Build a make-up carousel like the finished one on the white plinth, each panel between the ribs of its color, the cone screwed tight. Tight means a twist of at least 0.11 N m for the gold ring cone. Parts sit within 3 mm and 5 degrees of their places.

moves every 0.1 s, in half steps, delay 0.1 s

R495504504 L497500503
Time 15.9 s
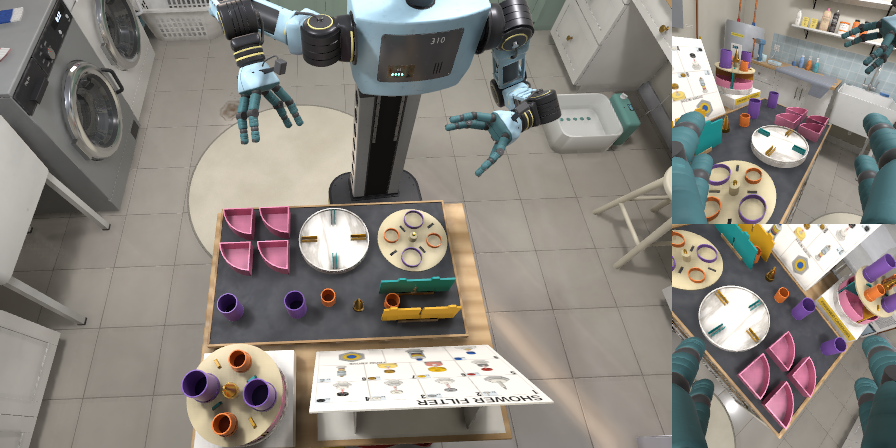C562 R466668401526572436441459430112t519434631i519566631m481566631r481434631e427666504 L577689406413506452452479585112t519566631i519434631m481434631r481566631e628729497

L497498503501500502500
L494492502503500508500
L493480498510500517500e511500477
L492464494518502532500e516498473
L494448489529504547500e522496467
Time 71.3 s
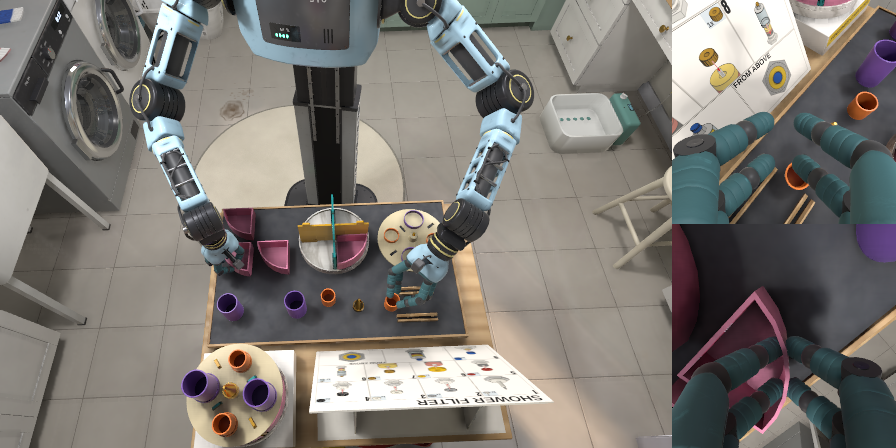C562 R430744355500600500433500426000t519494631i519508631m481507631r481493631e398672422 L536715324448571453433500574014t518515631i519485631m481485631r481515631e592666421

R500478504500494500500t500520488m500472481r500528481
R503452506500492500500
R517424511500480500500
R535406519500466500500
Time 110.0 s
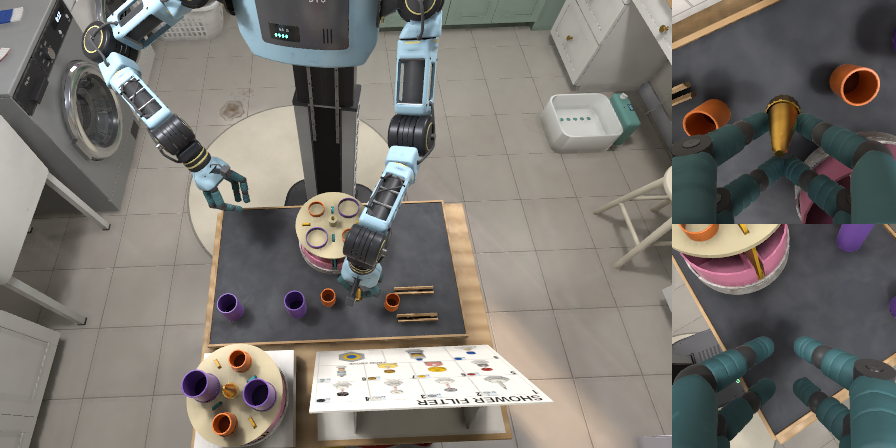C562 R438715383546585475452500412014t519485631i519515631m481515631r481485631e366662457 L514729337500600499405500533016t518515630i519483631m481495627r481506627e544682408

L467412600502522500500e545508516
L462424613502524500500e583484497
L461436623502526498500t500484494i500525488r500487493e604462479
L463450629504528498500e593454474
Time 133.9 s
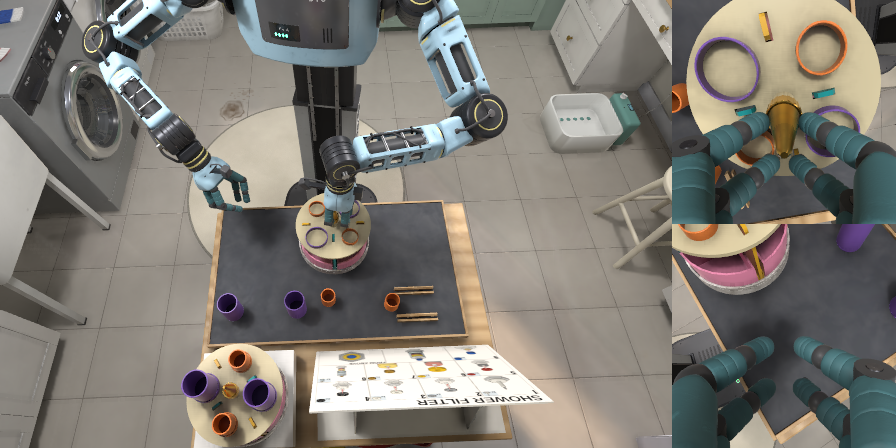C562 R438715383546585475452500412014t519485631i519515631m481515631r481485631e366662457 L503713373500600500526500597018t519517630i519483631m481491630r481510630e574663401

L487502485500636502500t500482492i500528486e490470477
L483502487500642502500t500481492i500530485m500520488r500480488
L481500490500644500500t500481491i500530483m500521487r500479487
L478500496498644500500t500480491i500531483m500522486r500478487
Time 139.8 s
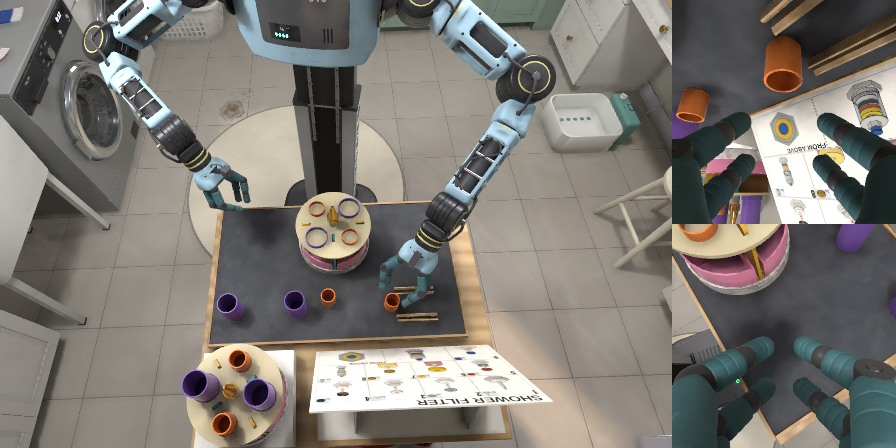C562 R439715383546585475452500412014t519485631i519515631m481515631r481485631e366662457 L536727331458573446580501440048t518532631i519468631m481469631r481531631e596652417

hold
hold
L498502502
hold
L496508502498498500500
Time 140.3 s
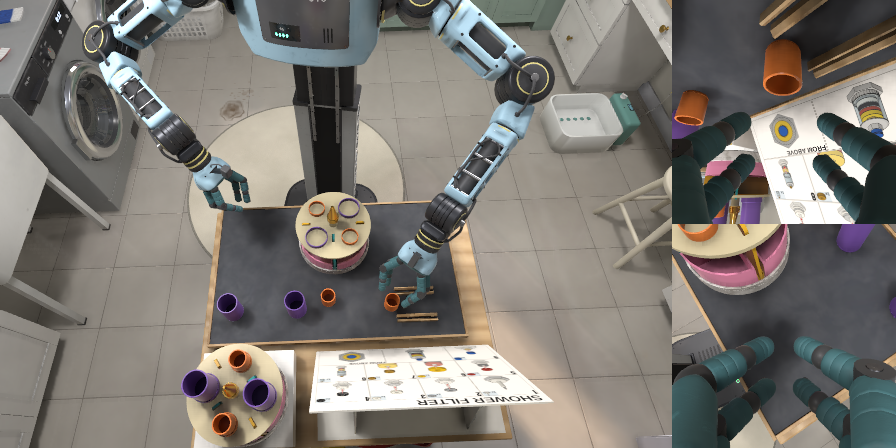C562 R439715383546585475452500412014t519485631i519515631m481515631r481485631e366662457 L536728330459573446580500440048t518532631i519468631m481469631r481531631e596653416

L494520499498496500500
L492532497498494500500
L493542493
L493544491
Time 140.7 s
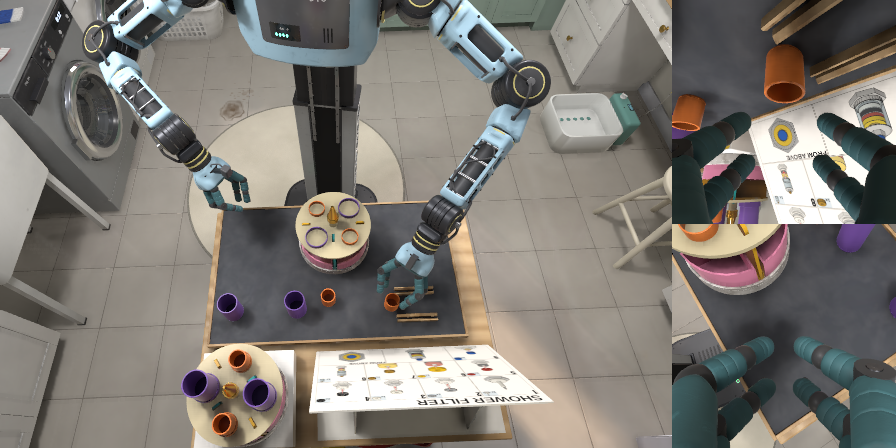C562 R439715383546585474452500412014t519485631i519515631m481515631r481485631e366662457 L535731330460573445581500441048t518532631i519468631m481469631r481531631e595654416

L493544491
L495538494
L496532496
L496524498
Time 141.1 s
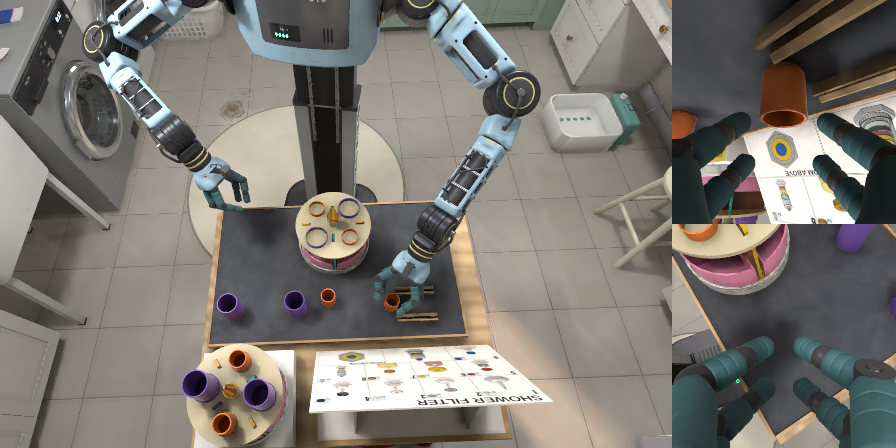C562 R439715383546585475452500412014t519485631i519515631m481515631r481485631e366662457 L534738328460573444581500442048t518532631i519468631m481469631r481531631e591658414

hold
hold
L500502502
hold
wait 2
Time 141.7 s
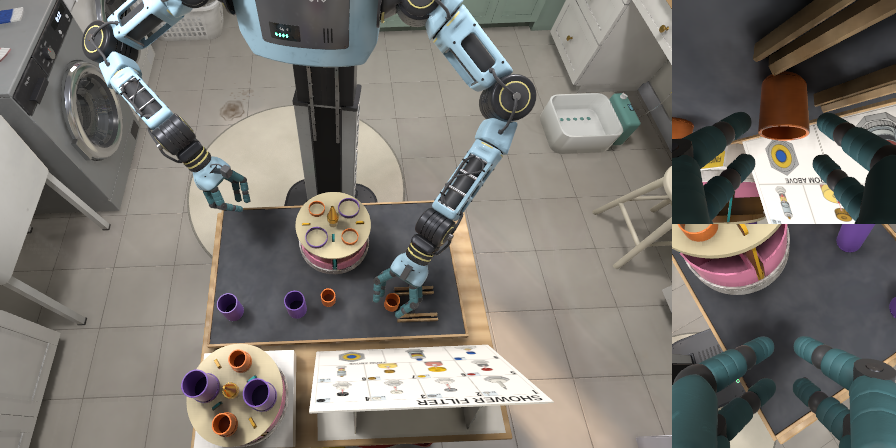C562 R439715383546585475452500412014t519485631i519515631m481515631r481485631e366662457 L534741328460573444581500442048t518532631i519468631m481469631r481531631e590660413

hold
L498502502
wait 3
Lt500494499i500506500m500506500r500494500
L500500502500502500500t500488499i500512500m500512500r500488500
L500500502500504500500t500488500i500512500m500512500r500488500
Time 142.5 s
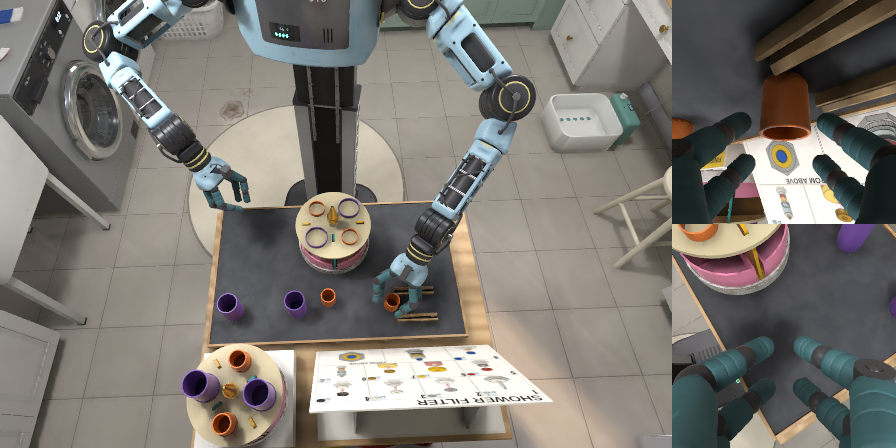C562 R439715383546585475452500412014t519485631i519515631m481515631r481485631e366662457 L533741328460573444581500442046t518531631i519469631m481470631r481530631e590660413

Lm500508500
L500502502500504500500t500497499i500507498m500504499r500496499
L500498502500504500500t500493497i500515495m500510496r500490496
L500478504t500489495i500520492m500514494r500486494
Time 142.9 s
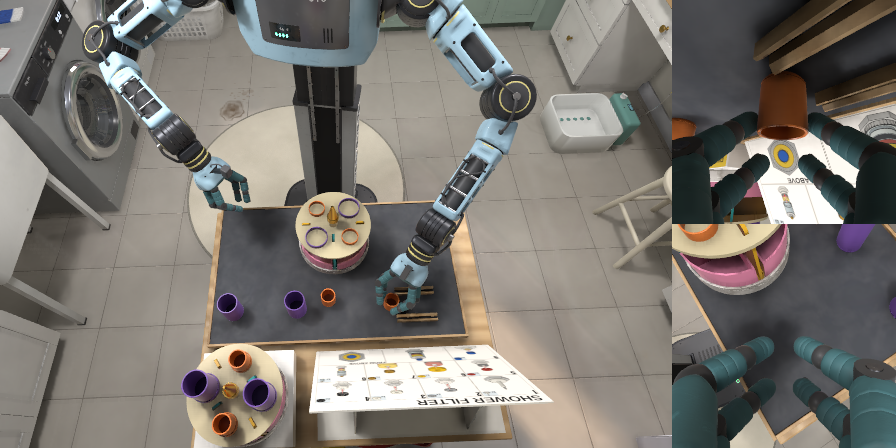C562 R439715383546585475452500412014t519485631i519515631m481515631r481485631e366662457 L533741328459573445580500440032t518523632i519475632m481481631r481519631e590659412

L500452504i500519493
L493420509500506498500t500485496i500521493m500510497r500490497
L487398517502510496500m500505498r500495498
L475388530505520492500r500496499
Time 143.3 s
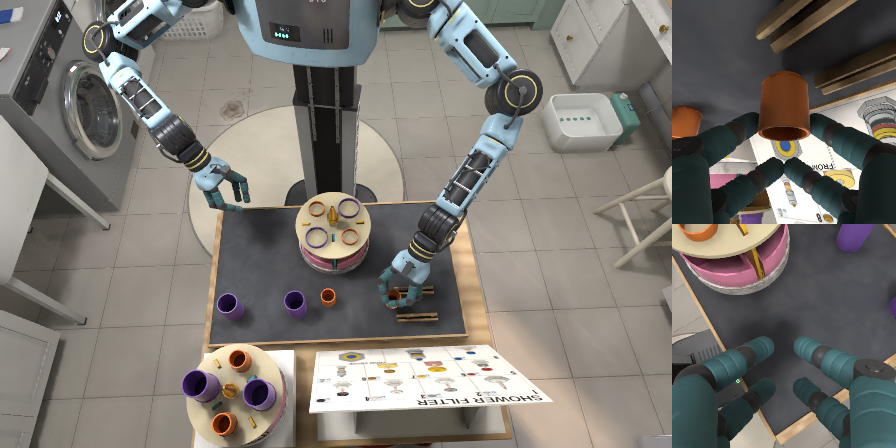C562 R439715383546585475452500412014t519485631i519515631m481515631r481485631e366662457 L533734328459573446579499439030t518523630i519477631m481493626r481507626e592656413

L464388541507528491500
L451396558507540487500
L438406571509550485500
L429420582511558485500
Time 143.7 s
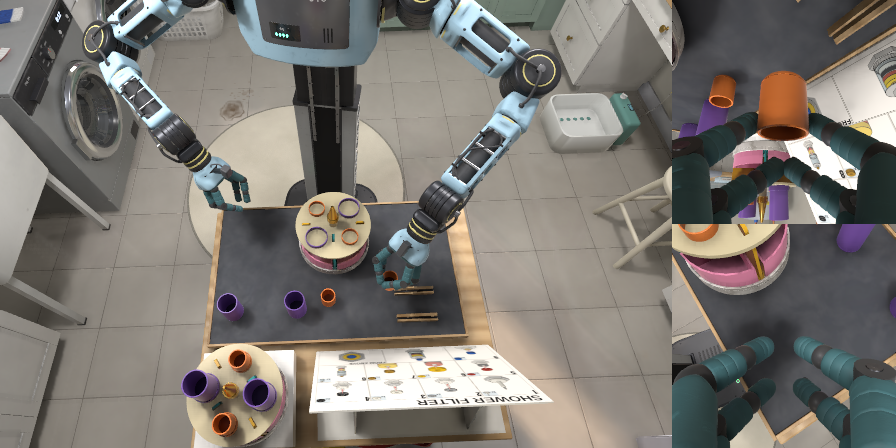C562 R439715383546585475452500412014t519485631i519515631m481515631r481485631e366662457 L528715334456577454570497428030t518522631i519476631m481494626r481507626e598647416

L422428590511564489500
L422434592511568493500
L420434594510570497500e486482475
L420434594508570499500
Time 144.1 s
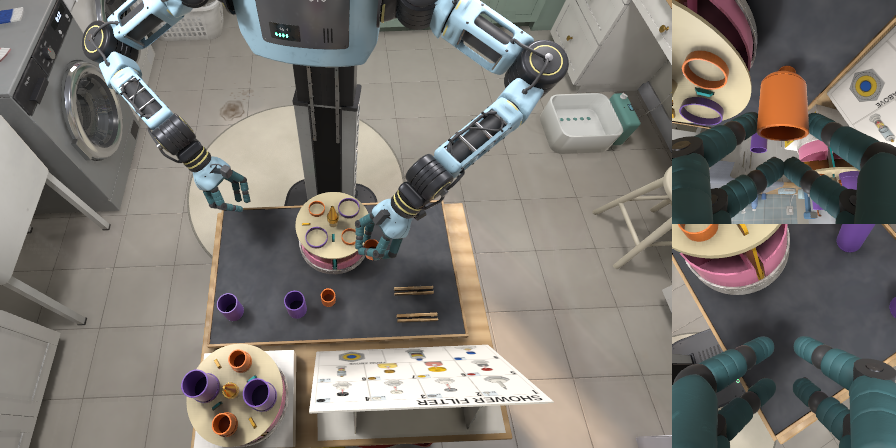C562 R439715383546585475452500412014t519485631i519515631m481515631r481485631e366662457 L516702349450583475541497409030t518522631i519476631m481494626r481506626e598643415

L418434593508570503500
L420436594505570508500
L420438594505570514500
L420452596504568518500
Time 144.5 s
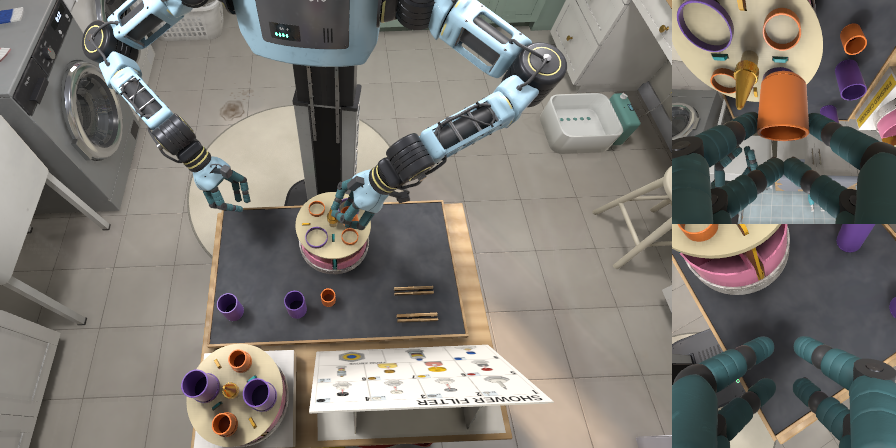C562 R439715383546585475452500412014t519485631i519515631m481515631r481485631e366662457 L502691365444583500502501400030t518522631i519476631m481494626r481506626e595642410

L422476594504566520500
L433522579504554520500
L449564560504542518500e467538481
L471596536503524512500e475542492
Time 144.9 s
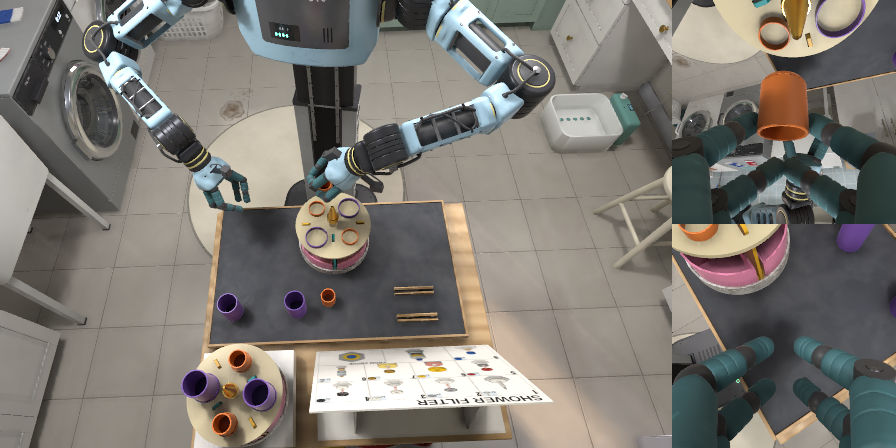C562 R438715383546585475452500412014t519485631i519515631m481515631r481485631e366662457 L489686380440577523465501406030t518522631i519476631m481494626r481506626e589645404

L486606519e482536498
L497598510500504502500
L499578506
L502550504
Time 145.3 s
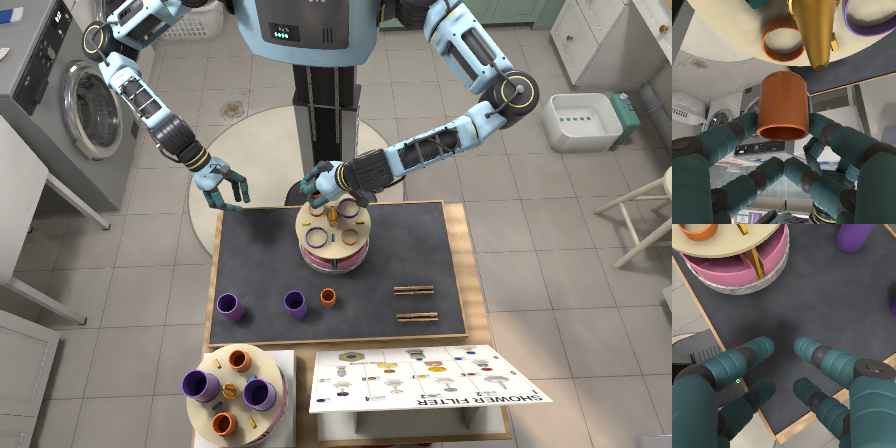C562 R438715383546585474452500412014t519485631i519515631m481515631r481485631e366662457 L485702385439573531455501411030t518522631i519476631m481494626r481506626e585652404

hold
hold
hold
hold
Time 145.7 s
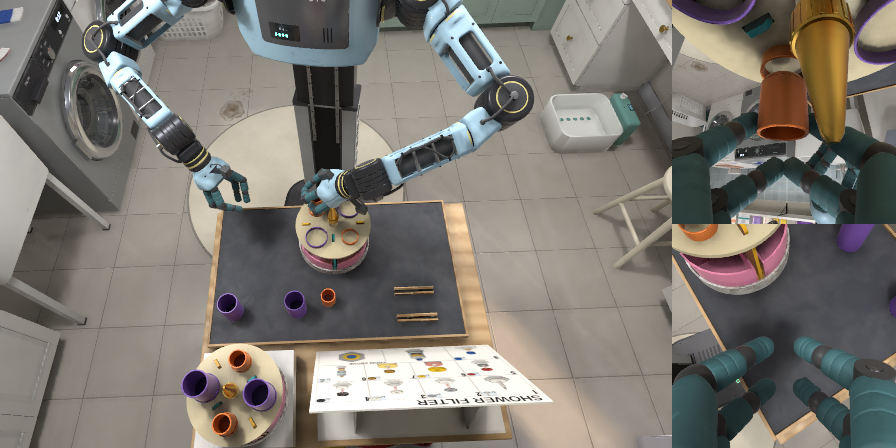C562 R438715383546585475452500412014t519485631i519515631m481515631r481485631e366662457 L485708385439573531455501411030t518522631i519476631m481494626r481506626e584654404

L500504502
L500508502
L498512502
L498514502500500502500
L498516502
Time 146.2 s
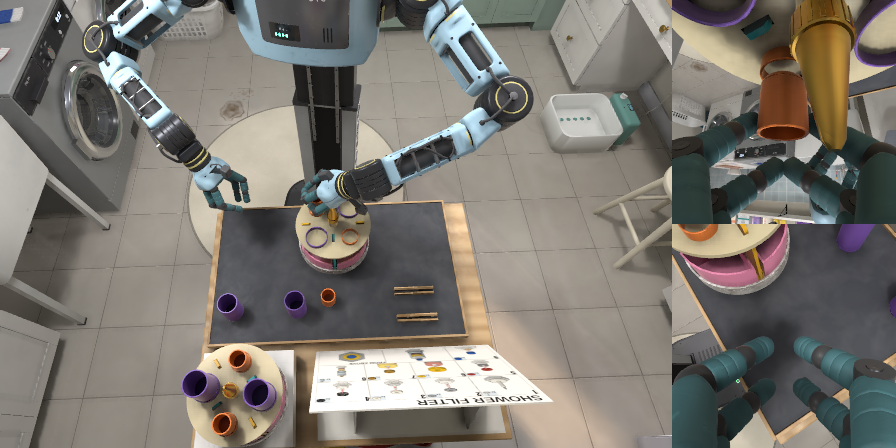C562 R438715383546585475452500412014t519485631i519515631m481515631r481485631e366662457 L485709385439573531455501411030t518522631i519476631m481494626r481506626e584655404

L500516502
L500516502
L500514502
L500514500
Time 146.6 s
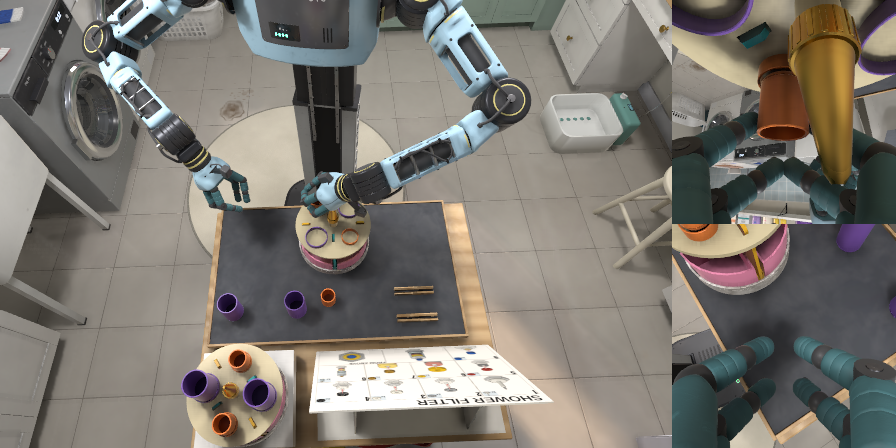C562 R438715383546585475452500412014t519485631i519515631m481515631r481485631e366662457 L484711385439573531455500411030t518522631i519476631m481494626r481506626e584656404

L500514500
L500514500
hold
L502506502
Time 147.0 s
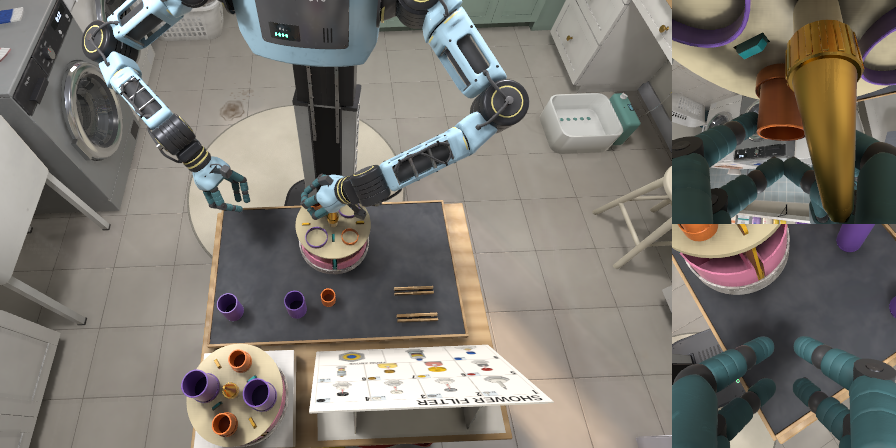C562 R438715383546585475452500412014t519485631i519515631m481515631r481485631e366662457 L484713385439573531455500411030t518522631i519476631m481494626r481506626e583657404

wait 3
Lt500492498i500514496m500502499r500498499
Lt500499500i500502500m500501500r500499500
Lt500502500i500498500m500498500r500502500
Lt500503500i500496500m500496500r500504500
Lt500507500i500493500m500488502r500513502
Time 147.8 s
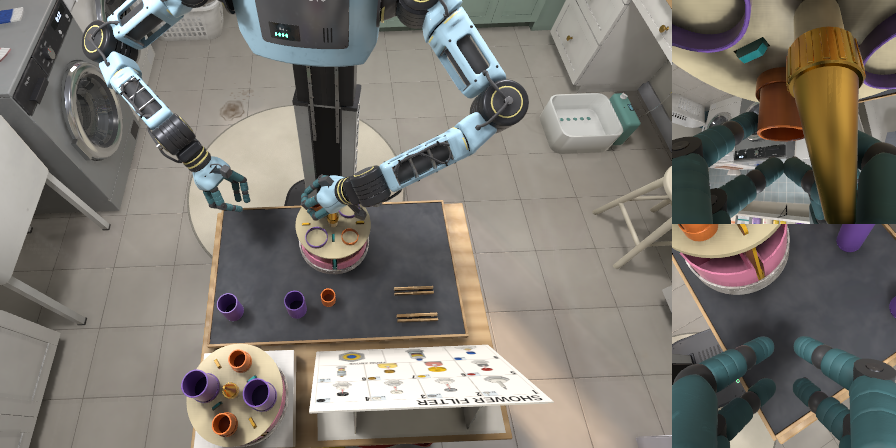C562 R438715383546585475452500412014t519485631i519515631m481515631r481485631e366662457 L485714385439573531455500411034t518524631i519474631m481492626r481508627e583657404

Lt500510500i500491500m500482504r500519504
Lt500505500i500496500m500482504r500518504
Lm500487503r500513503
Lm500492501
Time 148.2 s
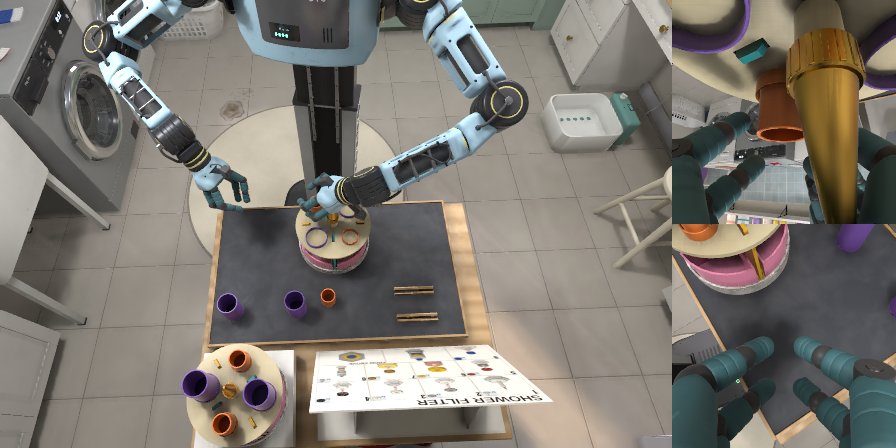C562 R438715383546585475452500412014t519485631i519515631m481515631r481485631e366662457 L484714385439573531455500411049t518532631i519468631m481475630r481525630e583657404

hold
L502494500m500497500r500502500
L506474499r500502500
L511448491500498500500
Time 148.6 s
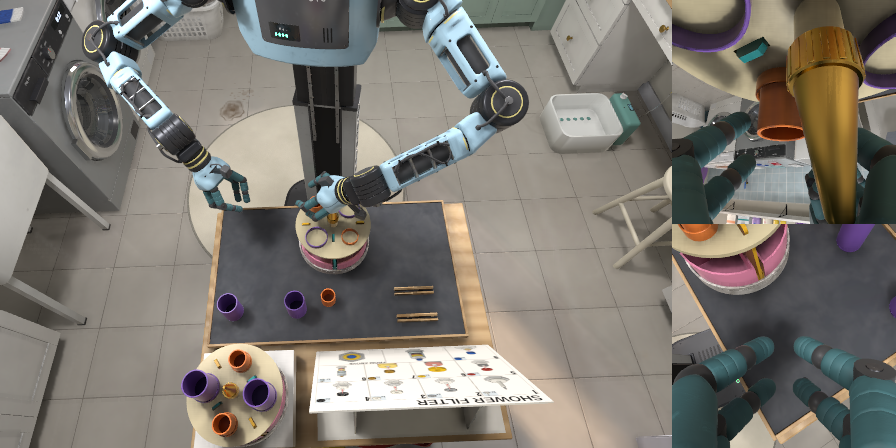C562 R438715383546585475452500412014t519485631i519515631m481515631r481485631e366662457 L485713385439573531455500411048t518532631i519468631m481469631r481530631e583657404

L516422479498494498500
L516414459498486496500e517454491
L508426430499472492500e505458484
L498456403499458492500e488470477
